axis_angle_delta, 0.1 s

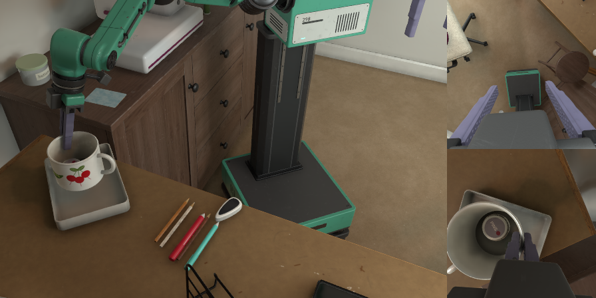R 246 -739 116, 7 -26 -96, -96 -27 0, 7. L 475 -17 387, 0 0 -100, 0 -100 0, 80. Camera 1092 -668 774, -70 26 -66, 34 94 0

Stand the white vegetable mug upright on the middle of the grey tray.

right position: -0.7 -0.6 -0.2; rotation: -0.15 -0.62 -0.77 0.7; gripper: 0.0
left position: 0.0 0.1 0.0; rotation: -0.80 -0.60 -0.02 0.1
